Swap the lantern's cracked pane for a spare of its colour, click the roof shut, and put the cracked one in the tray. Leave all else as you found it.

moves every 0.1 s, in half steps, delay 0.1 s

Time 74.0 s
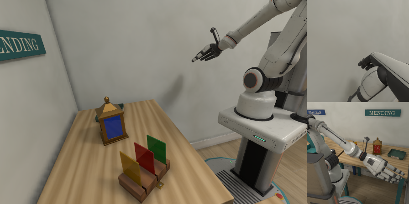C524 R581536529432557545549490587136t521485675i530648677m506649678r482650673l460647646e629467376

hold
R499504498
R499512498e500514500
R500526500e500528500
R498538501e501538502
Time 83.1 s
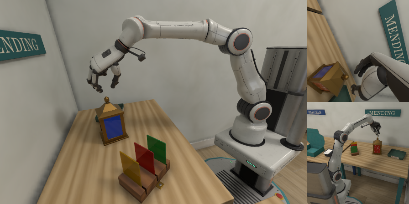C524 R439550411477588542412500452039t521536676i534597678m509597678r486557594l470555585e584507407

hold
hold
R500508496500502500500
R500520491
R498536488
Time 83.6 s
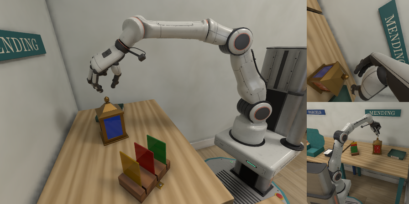C524 R439552410478588542412500453039t521536676i534597678m509597678r486557594l470555585e583507407

R497546490t500502501i500497500m500497500
R499550494t500504501i500495500m500494500
R501544497t500505500i500495500
R502528499t500506500i500495500m500494500
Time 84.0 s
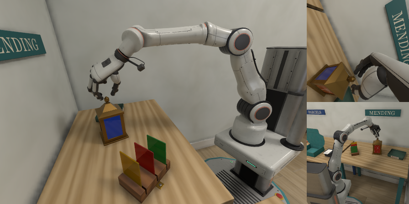C524 R438562408478588542412500453033t521539677i534593678m509593678r486557594l470555585e583507407

R503514501t500506500i500495500m500494500
R503504501i500495500m500494500
Rt500505500i500495500m500499500
R503500501500502500500t500505500i500494500m500500499
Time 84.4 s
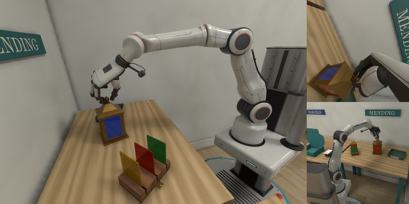C524 R438565408478588542412500453021t521545677i534588678m509588679r486557594l470555585e584507407

Rt500506500i499500500
Rt500506499
R503498501t501513495i498491497m499492497r500500498l501500498
Rt503526489i498482494m499485494r500500496l501500496
Rt503529488i497481493m499483493r500500496l501501496
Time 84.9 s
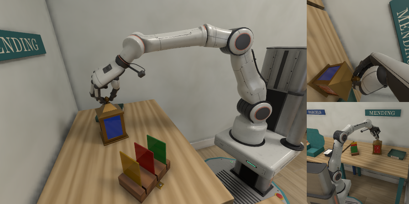C524 R438566408478588542411500454016t521550676i534586678m509588678r486557593l470555584e584507406

Rt503526491i497485495m500487495r500500496l501501496
Rr500500496l501501496
Rr500501496
Rr500501496l500501497
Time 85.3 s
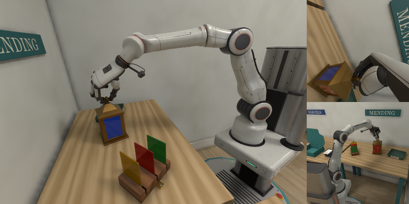C524 R438566408478588542411500454014t521551676i534585678m509587678r486557587l470557578e584507407

Rr500501496l500501497
hold
R503494501r500501496l500501497
R503492501
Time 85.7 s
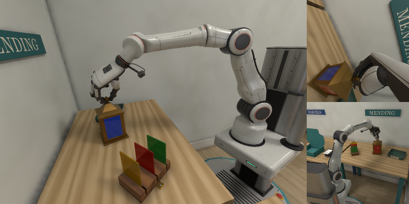C524 R438566408478588542411500454014t521551676i534585678m509587678r486558583l470558575e584507407

R503488501t503527490i497484495m499486494r499502498l500501498
R503484501t504531488i497482494m499484493r499502499l500501499
R503478501t504535486i497480493m499482492r499502499
R503486498t504534486i497481493m499483492r500502498
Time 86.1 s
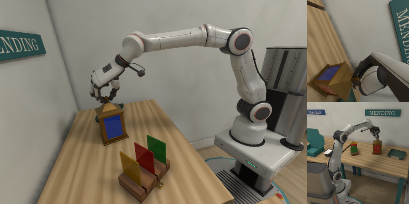C524 R438563409478588542411500454014t521551676i534585678m509587678r486560580l469559573e584507407

R502490499t503527489i497485494m499486494l500500499
R502492499t504531487i496484494m499484493
Rt504535485i496482493m499482492
Rt504537484i496481492
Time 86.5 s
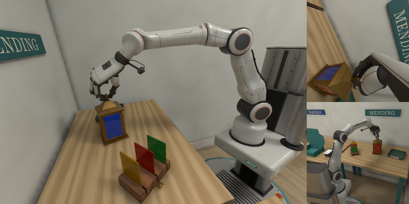C524 R438562408478588542411500454013t521551676i534584678m509587678r486561579l468559572e583507406

hold
hold
R503488496i496481493
R504478491
